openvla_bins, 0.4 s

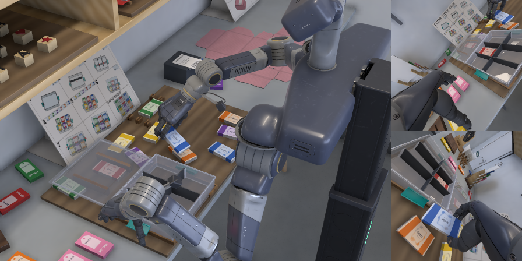R -89 1 1727, -31 58 76, -68 43 -60, 46, tips 16 15 124, 24 76 125, 6 76 125, -10 43 56, -22 42 50. L -169 243 1334, 0 79 62, 64 48 -60, 96, tips 15 12 123, 21 -106 124, 4 -106 125, -13 -107 122, -28 -104 102. Base. Camera 1188, 0 -79 -62

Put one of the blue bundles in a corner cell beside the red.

106 158 71 148 90 120 82 128 128 128 128 128 128 128 128 128 128 128 128 128 128 128 128 128 128 128 128 128 255 128 128 128 128 128 128 128 128 128 128 128 128 128 128 128 128 128 128
